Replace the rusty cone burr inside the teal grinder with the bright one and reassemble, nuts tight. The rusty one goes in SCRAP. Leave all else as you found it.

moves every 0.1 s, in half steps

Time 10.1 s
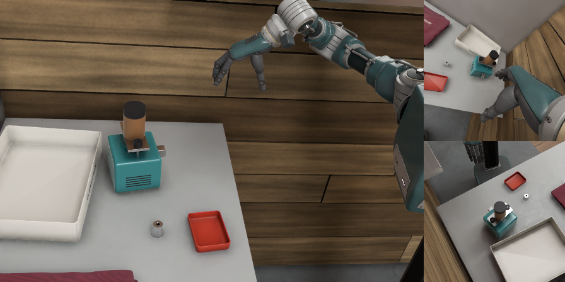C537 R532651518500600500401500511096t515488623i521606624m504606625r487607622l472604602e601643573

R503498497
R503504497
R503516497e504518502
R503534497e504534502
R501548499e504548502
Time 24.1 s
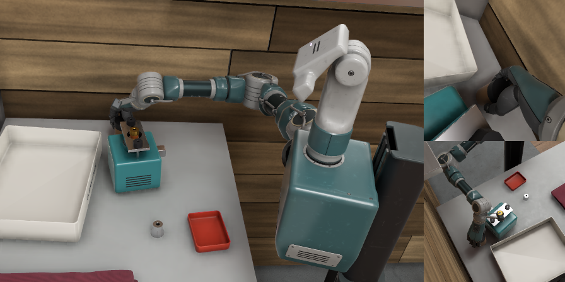C537 R453723555500600500430500571056t515509625i521580626m504580626r488573622l472575609e554678555

Rt500493500i500509500m500508500r500513500l500513500
Rt500490500i500513500m500513500r500519500l500519498
Rt500493500r500517500
hold
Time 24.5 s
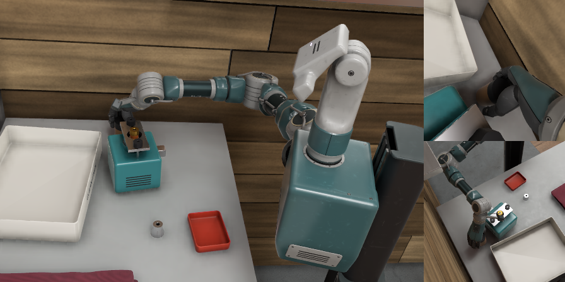C537 R453723555500600500430500571077t515500625i521592626m504593626r488593622l472594607e554678555

R501492499
R501482499
R501458499
R500434497
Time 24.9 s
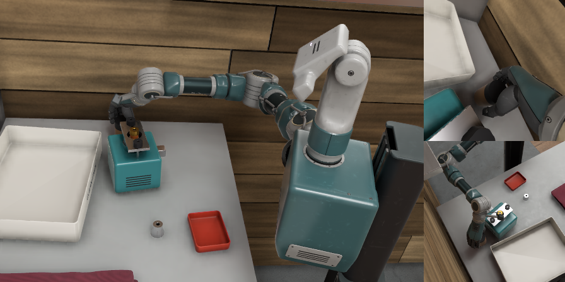C537 R453717555500600500430500571078t515500625i521593626m504593626r488594622l472595607e554677555

R500420497
R500422497
R501442499
R503464497
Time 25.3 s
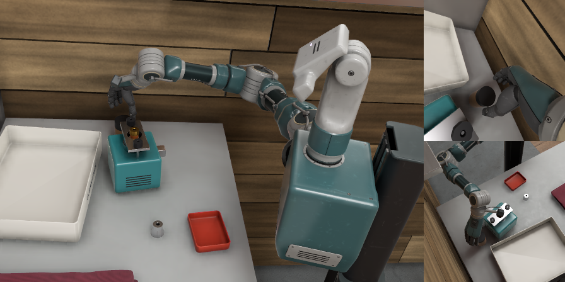C537 R453704555500600500430500571078t515500625i521593626m504593626r488594622l472595607e552673555

hold
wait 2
R501498499
Rt500499500i500502500r500499500
Rt500496500i501506500m501503500r500484498l501495502
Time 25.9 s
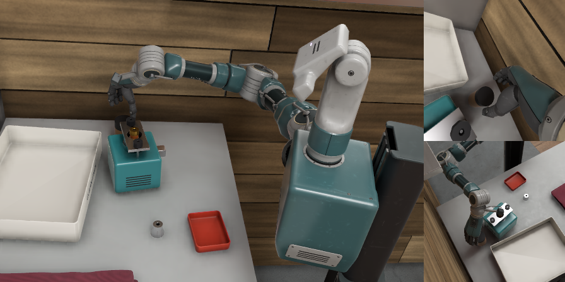C537 R453703555500600500430500571079t515500625i521593626m504593626r488594622l472595607e552673555

Rt501491499i502510499m502508500r501458483l503471501
Rt501490499i502510499m502511500r502450458l507447483
Rt500492499m502510500r502467452l506452459
Rt500496499i501503499r502488464l503477455
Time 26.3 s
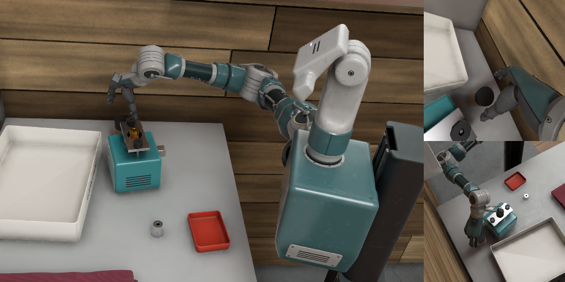C537 R453703555500600500430500571096t515489623i523605624m506605626r490541576l479538580e552673555

Rl500496472
hold
Rr500500498l501500498
Rl501500498
hold
Rr500500499l500500498
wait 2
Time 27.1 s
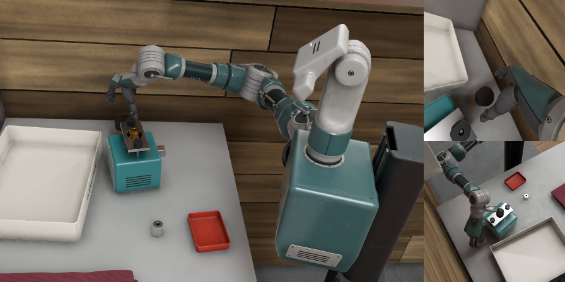C537 R453703555500600500430500571096t515488623i524606624m506607626r490540566l479538561e552673555

R502492496500506500500t500510501i500490501m500494499l500501499
R502482493500514500500t500516501i500484501m500489499
R503460489500532500500t500515501i500485501m500488500
R506440483500554500500t500512500i500487500m500487500
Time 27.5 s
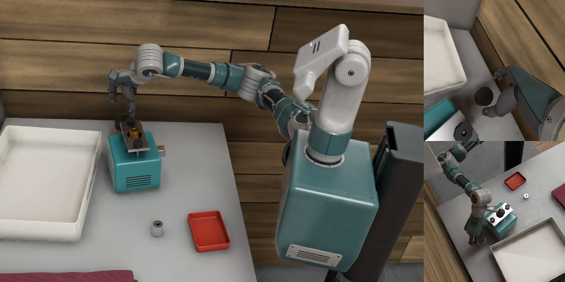C537 R454700555500600500438500578077t515502624i524591625m506597625r490540566l479539560e549672555

R508428476500578500500t500513500i500487500m500487500e424470475
R506432472501592499500t500514500i500488500m500488500e419438473
R506450475501584499500t500513500i500488500m500488500e434416477
R508472479500568497500t500510500i500493500m500488500
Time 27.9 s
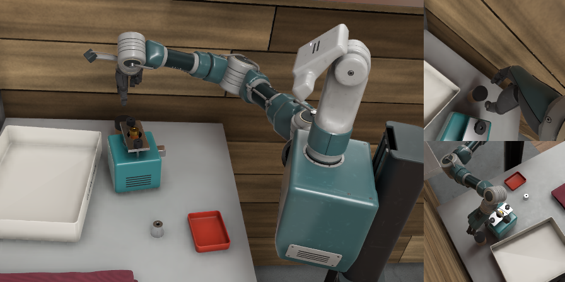C537 R455687550499600500488500599046t515517624i524576625m506581625r490540566l479539560e535662550

R510486485500558497500t500507500i500495500m500488500
R509490483499556499500t500502500i500496500m500495500e474390475
R509492480499568499500t500499500i500499500e467382462
R510496476499584499500t500504499i500497499m500498499l500500499e453396445
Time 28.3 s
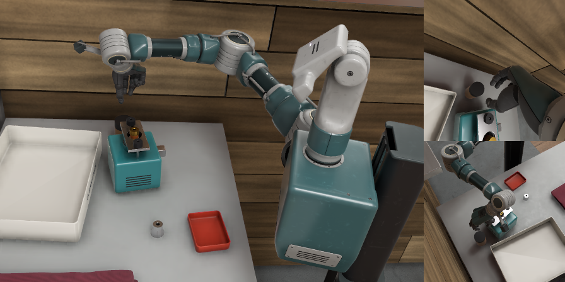C537 R456685547500600499529501596033t515523624i524570625m506572625r490540566l479539560e529642545

R511500473500598497500t500502500i500499500m500498500l500499500e442414431
R512500472503606497500t500506499i500497500m500497500r500500499l500500499e443426422
R513500471501610499500t501513497i499493499m500494499r500500497l500500498e444444421
R515500469500610497500t500499500i500501500m500500501r499500500l501500500e448464425
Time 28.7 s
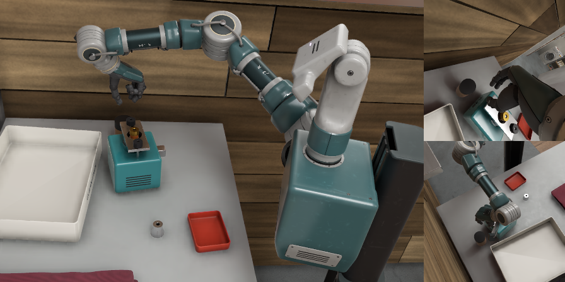C537 R458685541500600500584500554023t515529623i524566625m506568625r490540565l479539558e518627530

R515500469500610500500r500500501l500500501e459480442
R512500475500584500500m500503501r500500502e478496468
R510502485499542501500e492502491
R507502493
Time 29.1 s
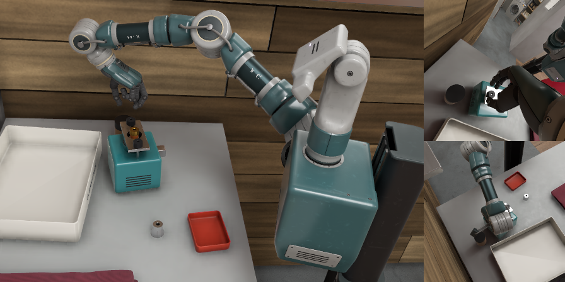C537 R459685537499600501600501500029t515525624i524569625m506569626r490540566l478539559e513624523

hold
hold
hold
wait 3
R509502483500506497500
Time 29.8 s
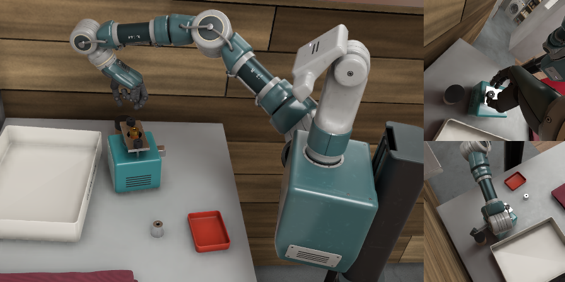C537 R460685537499600500600501501030t515525624i524569625m506569626r490540566l478539559e514624523

R514504468502514496500
R517508451501536499500e507512519
R518508444500560500500e519528540
R521510444500586500500e530542560
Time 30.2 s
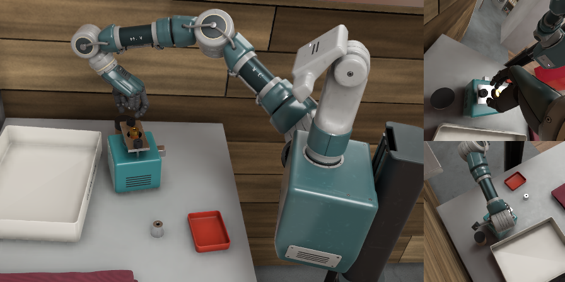C537 R462687529500600501598500478030t515525624i524569625m506569626r490540566l478539559e516625527

R520508448499602499500e544540566
R518506455499612499500e559534571
R514504465499618499500e577530573
R509500480499620499500e589532573
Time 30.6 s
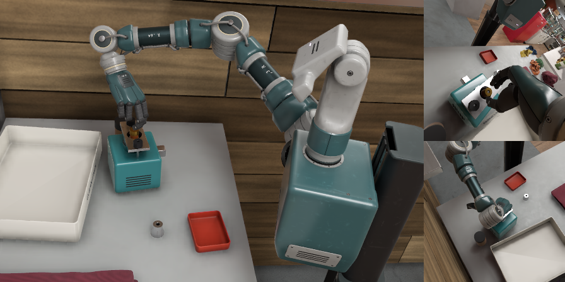C537 R465688521501600500566500425030t515525624i524569625m506569626r490540566l478539559e528631540

R504498490499620499500e596536569
R503496497500618500500e603526559
R503498497500612500500e602526549
R503496497500602500500
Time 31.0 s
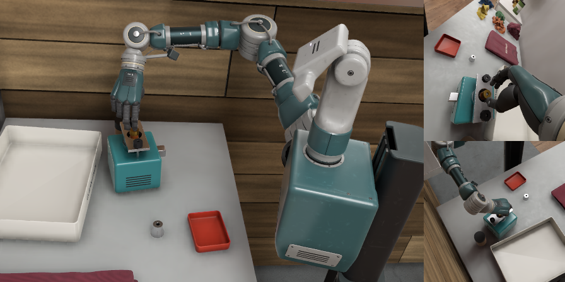C537 R466689520501600500491500400030t515525624i524569625m506569626r490540566l478539559e547636552

R500498497500590500500
R500498497499566501500
R502500496499540501500e532516511
R503500497500518500500
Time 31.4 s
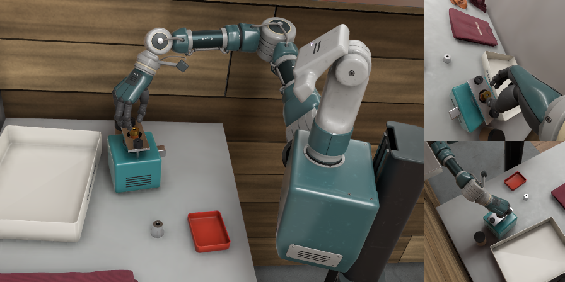C537 R466688520500600499438499421030t515525624i524569625m506569626r490540566l478539559e558638556

R501500499
R501498499
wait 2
R500502497
R499508499
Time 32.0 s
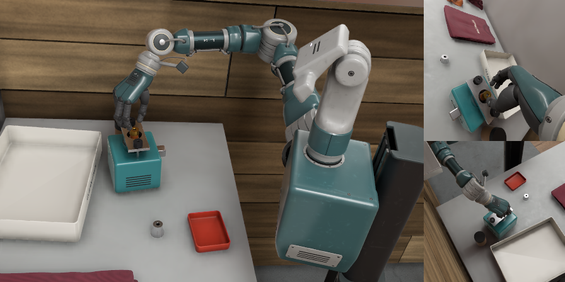C537 R466689520500600499436500423030t515525624i524569625m506569626r490540566l478539559e559639556

R499518499
R501524499
R501526499
R501522499t500502500i500498500m500497499
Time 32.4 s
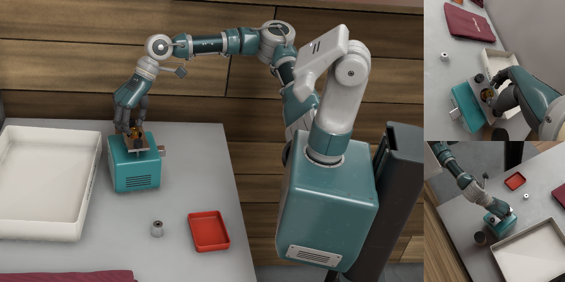C537 R465693520500600499437500423030t515525624i524569625m506569626r490540566l478539559e558640556

R503514497t500504500i500496500m500494499
R502506496t500500501i500496500m500495500
Rt500499500i500496500m500496500
Ri500496500m500496500
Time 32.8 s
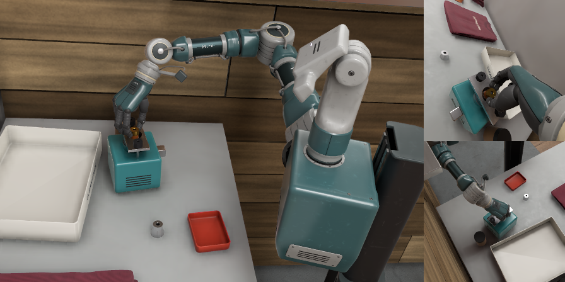C537 R465695520500600499437500423025t515524625i524565625m506564625r490540566l478539559e558641556

Ri500496500m500495500
Ri500496500m500496500
Ri500496500m500496500
Ri500496500m500495500
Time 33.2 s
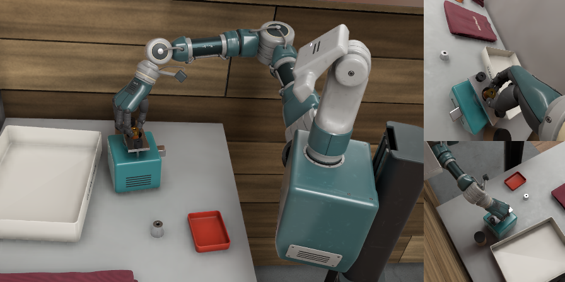C537 R465695520500600499437500423020t515524624i524560626m506558625r490540566l478539559e558641556

Ri500495500
Rt500503500i500499500m500500499
Rt501513497i499496498m500497497r500500499l501500499
Rt502523494i498492496m499492496r500500497l501500497
Rt503528491i497488495m499489495
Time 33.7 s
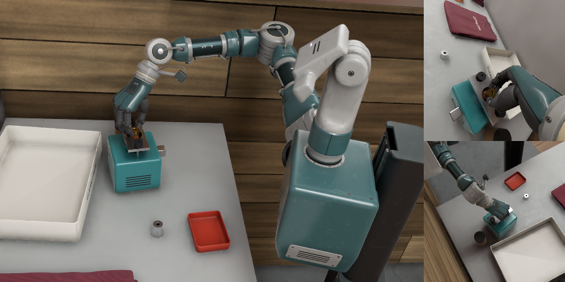C537 R465695520500600499437500423017t515526624i524559625m506557624r490540565l479539558e558641556

Rt503526492i497487495m499489495r500500497l501500497
Ri497486495m500488494r500500497l501500498
Rt503526491r500500497l501500498
R500498497r500500497l500500498
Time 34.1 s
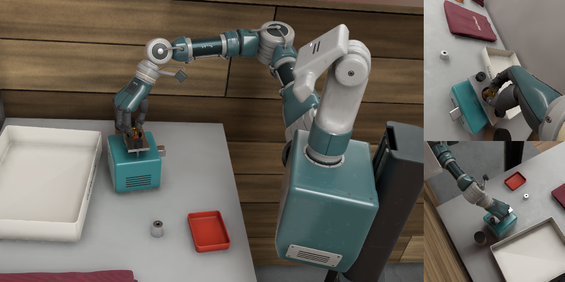C537 R465695520500600499437500423016t515527624i523559625m507556625r490540560l479539554e558641556

hold
Rr500501497l500500498
hold
hold
R504498499500466500500r499501498l500501499
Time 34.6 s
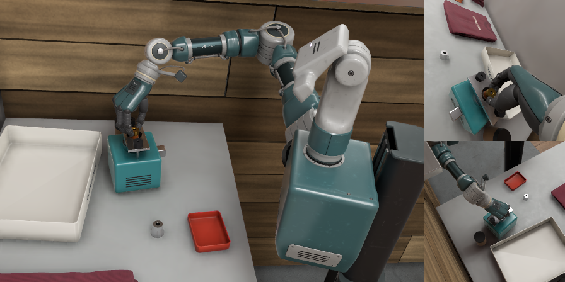C537 R465695520500600499437500422016t515527624i523559625m507557625r491541558l479539553e558641556

R506498500501434501500
R506498500500414500500
R507498499500412500500t497525491r500502499l500501499
R507498499500412500500
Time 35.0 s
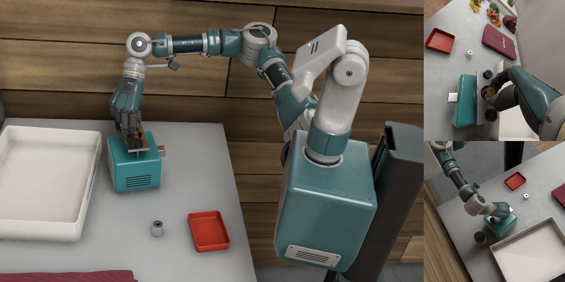C537 R465695520500600499489499401014t521528624i523561626m507554624r490542556l478541551e547641553

R508498500500416500500t490524491i498482493m499491495l500501499
R510498499500444500500
Rt499521493i498480492m499496498
Rt507520493i497482494m499496499
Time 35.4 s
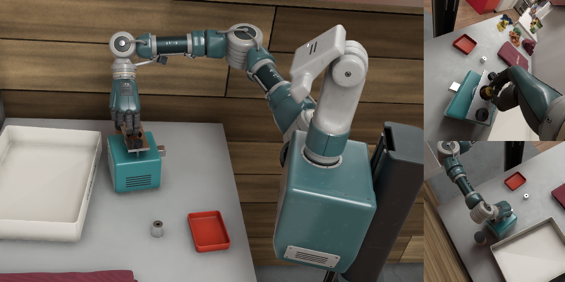C537 R464695519499600499521499402003t508536621i524560626m506548621r490543556l478541551e537642549

hold
R511500506
Rt508516495i498485494m500498499r500500501l500500501
Rt508505499i500494497m501507502r500499502l501498502
Rt507492502i501504498m501518503r500498505l501498505
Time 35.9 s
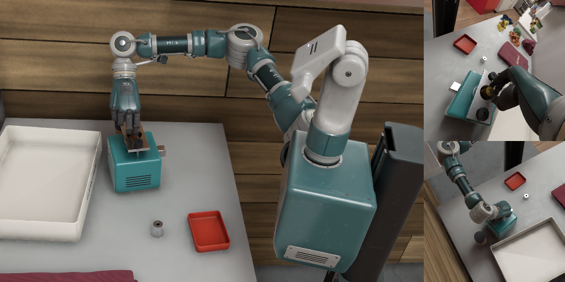C537 R464695519500600499521499402005t508536622i523562626m505551622r490542557l478540552e537642549

Rt507488503i501508499m501521504r500498508l501498507
R511500503501520499500t508487503i501507499m501518502
R503498497501550499500t506491501i500505500r500499505e541496517
R499498496501576499500t501507500i500496500m500501500l500500502
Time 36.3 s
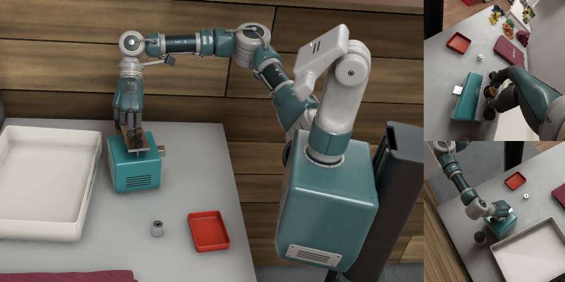C537 R466695521500600499506499400032t516523625i524570625m507571625r490540565l479539558e542641551

R497496494501584499500t499508500i500496500m500501500
R500498494500586500500t498507500i500496500
R500498494500586500500t499500500i500496500m500501500
R499500493499568501500i500496500
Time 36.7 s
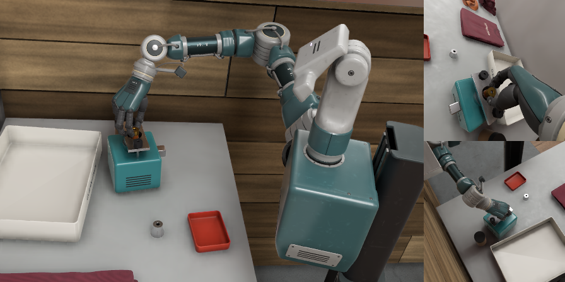C537 R465695520500600500444500417026t514527625i524564625m506572625r490540566l479539560e555642556

R499498493499536501500i500496500
Ri500496500
R502500496i500496500
Ri500496500
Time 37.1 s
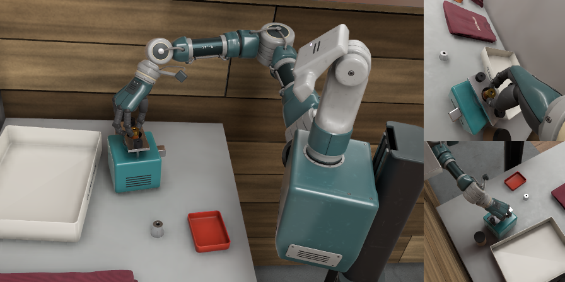C537 R465695520500600499436499423026t514525625i524560625m506572625r490540566l479539560e558642557

R503500497500494500500t501504499i499500500
R504500499501466499500t502513497i499497499m500496499r500500499l500500499e475494494
R504500502501436499500t503522494i498492497m500491498r500500497l501500497
R501500501501418501500t504528490i498486495m499488496
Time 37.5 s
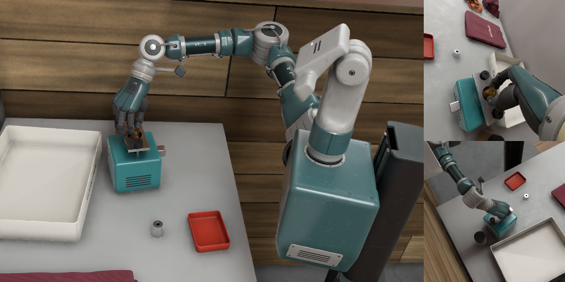C537 R466695520501600500460500408020t516529624i524561626m506566624r490540564l479539558e554641555

R500498500499414501500t502526491i498485494r500500497l501501497
R501498499499412501500t500525491i497482493m500495498r500500497l501501497
R502498496500416500500t498524492i496480493r500500497
R500498497500444500500i496481493r500500497l500500498
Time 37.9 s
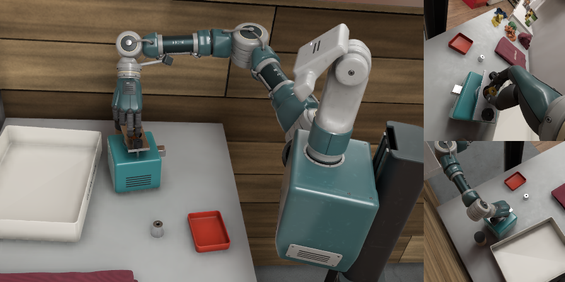C537 R466695520501600499516499401016t519531624i523562626m506562622r490540561l479540554e540641551

R500498497500476500500t496522492r500500497l500500498
hold
R501498499501498501500t493522492r500501498l500501498
hold
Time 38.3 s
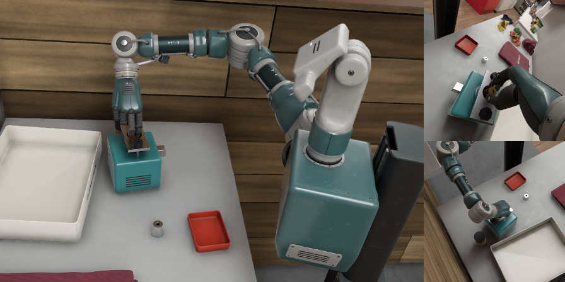C537 R466695520500600499520499402015t520532624i525562626m506562622r491540558l479540552e537642549

hold
R500498497500500500500t496511497i498490497m500498500
Rt501500500i500499500m500499500r500499501l500499501
Rt500499500i500501500m500501500
R501498499500506500500t500499500i500501500m500502500
R503498497500532500500t499499500i500502500m500503500e528496512
R504498496501564499500t494500500i499495499m500502503r499501508l500499507
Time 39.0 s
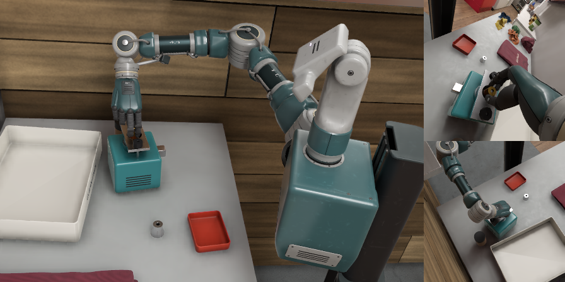C537 R465695520501600499517499401020t521529624i525565627m506563623r491540558l478540553e539641550

R503496494501582499500m500500503
R502498496500586500500
R499498496500586500500m500495500r500500502
R499500493500580500500m500494499
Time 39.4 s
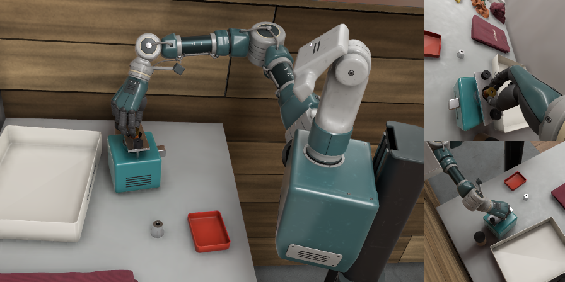C537 R465695520501600500456500410020t514527625i524562626m506563626r490540566l478539560e553641555

R499498493499552501500m500494499
Rm500495500
R502500496500504500500m500496500
Rt502508498i499496499m500499499
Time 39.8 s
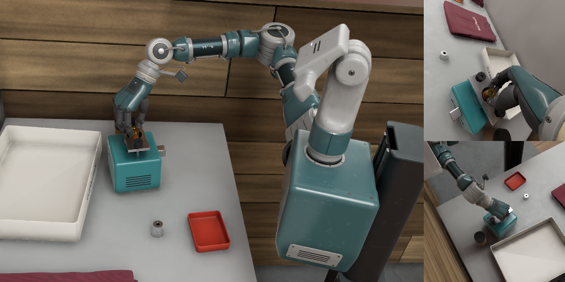C537 R465695520500600499436499423019t513525625i524560626m506557626r490540566l478539560e558642557

R502498496t503515497i499493498m500498498r500500497l501501498
Rt503522494i498491497m500495497
R503498497500482500500t504529490i498488495m500491495r500500497l501501497
R504498499500450500500t504530490i497487495m500490495r500500497e463494491
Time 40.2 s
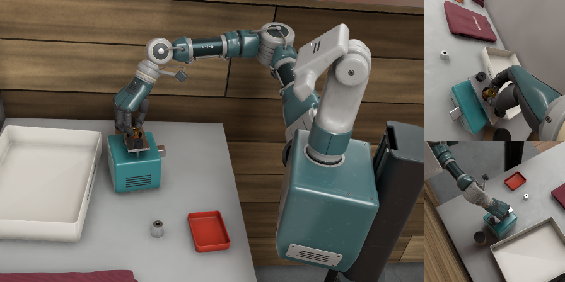C537 R465695520500600499439499421016t513527625i524559626m506557625r490540564l479540557e558642556

R504498502500424500500i497486495r500500497l500500498
R504498499500412500500t502528490m499489495r500500497l500500498
R506498497500412500500t500527490i497483494m499490495r500500497l500500498
R509500497500412500500
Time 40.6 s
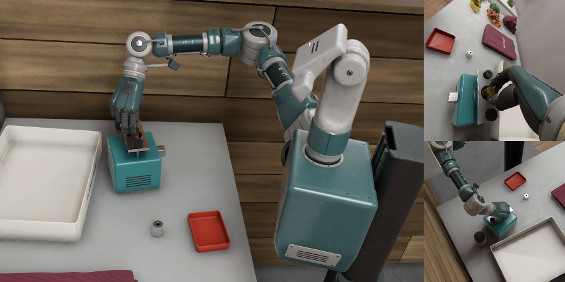C537 R465695520500600499482499402013t515530624i524562626m506555624r490540560l479540555e545641553

R509498497500430500500t500525490i497481492m500493496r500501497l500501498
R509498497500460500500
Rt496525491i498479492m500496498l500501498
R508498500
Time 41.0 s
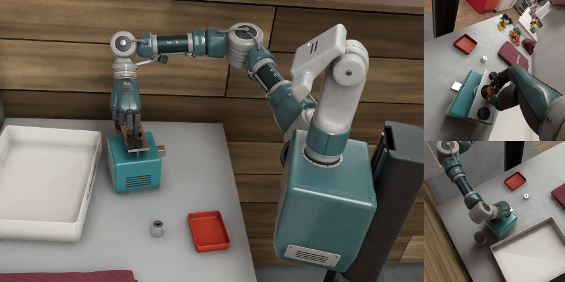C537 R465695520500600499520499402013t519530624i523563626m505553623r490541557l478541552e537641549

Rt494525491r500501499l500501498
Rt496519494i497485495m500496498l500501499
Rt502506499i498496499m500497499l500500501
Rt508498501i499503501m500497499r500499501
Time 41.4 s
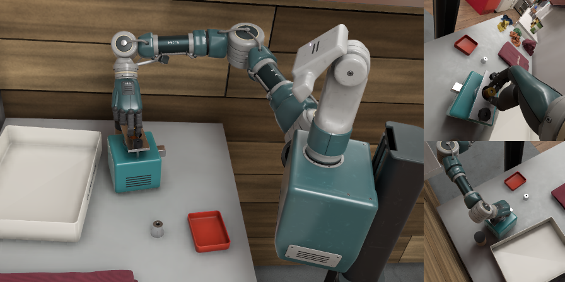C537 R465695520500600499521499402013t510531624i525561626m505557625r490542557l478542551e537641549

R504500502501502499500t508498500i499503500m500498498l500499501
R504500502501508499500t506498500i499503500m500499499
R506500500501534499500t503498500i500503500m500500499
R504498499501564499500t498502500i500493499m501502501r500500509l501498507
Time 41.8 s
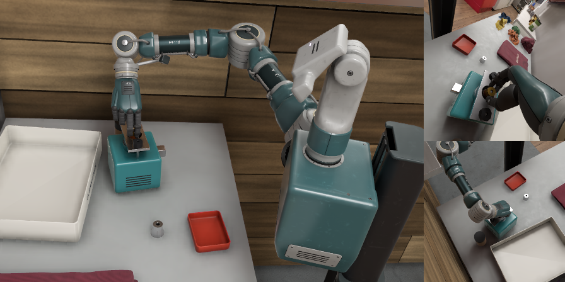C537 R465695520500600499517499402019t517527624i524565627m505558625r490541558l478541552e539641550

R504496499501582499500i500491499e573496527
R503498497500588500500t498502500i500491499
R499500496500588500500t501506499i499496499m500497499r500500501
R497500497500582500500t503513497i498495498m500493497r500500498l500500499
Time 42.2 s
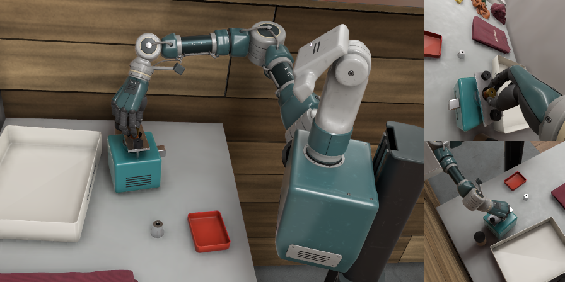C537 R466695520500600499464500407019t514527625i525560627m506561626r490541566l479539559e553641555

R499498496500554500500t504520494i498492496m500491495r500500497l501500497
Rt505520494m500492496r500500497
Rt507520494m499494497r500500497l501501497
Rr500500497
